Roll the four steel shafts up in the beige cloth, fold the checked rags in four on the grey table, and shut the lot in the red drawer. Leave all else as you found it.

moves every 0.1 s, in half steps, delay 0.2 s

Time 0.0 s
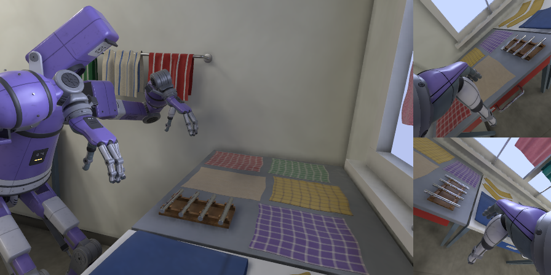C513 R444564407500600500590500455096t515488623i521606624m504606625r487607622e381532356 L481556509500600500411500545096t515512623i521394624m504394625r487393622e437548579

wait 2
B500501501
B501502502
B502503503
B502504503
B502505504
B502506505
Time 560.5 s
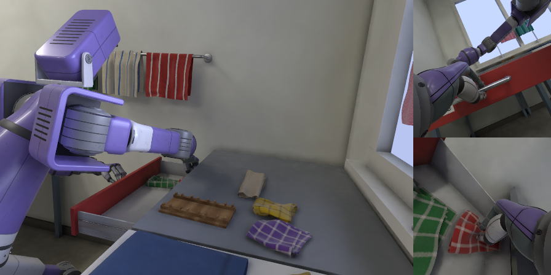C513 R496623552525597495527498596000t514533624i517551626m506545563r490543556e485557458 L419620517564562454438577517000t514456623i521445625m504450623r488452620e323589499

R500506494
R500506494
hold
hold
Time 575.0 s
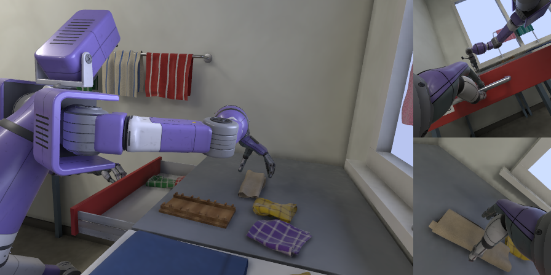C513 R556586486500600502596500473095t515492624i521601626m504602625r488602622e516542418 L419620517564562454438577517000t514456623i521445625m504450623r488452620e323589499

R499524499
R500520500
R500520500
R499516499
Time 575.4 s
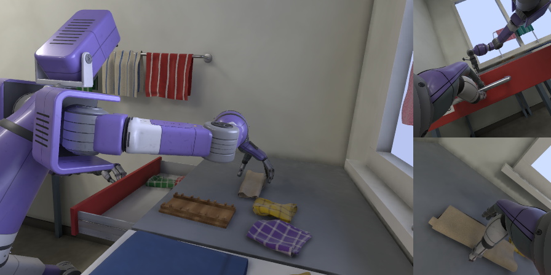C513 R556591486501600503596500473094t515492624i521601626m504601626r488602622e516544417 L419620517564562454438577517000t514456623i521445625m504450623r488452620e323589499

R499514499
R500510500
R500508500
R500506500e500498497
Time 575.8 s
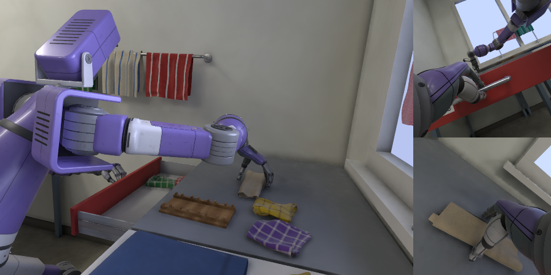C513 R556594486501600503596500473094t515492624i521601626m504601626r488602622e516546417 L419620517564562454438577517000t514456623i521445625m504450623r488452620e323589499

Re501492499
hold
hold
hold
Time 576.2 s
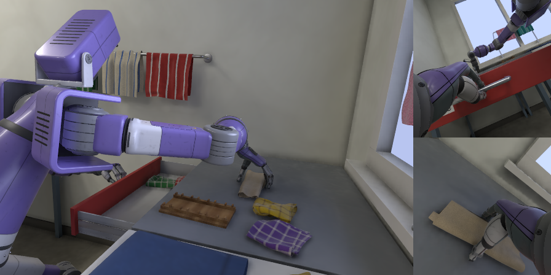C513 R556595486501600503596500473094t515492624i521601626m504601626r488602622e516545417 L419620517564562454438577517000t514456623i521445625m504450623r488452620e323589499

Rt500505500i500498500m500496500r500496500
Ri500498500
Rt500504500m500496500r500496500
Rt500504500m500495500r500496500
Rt500505500r500496500
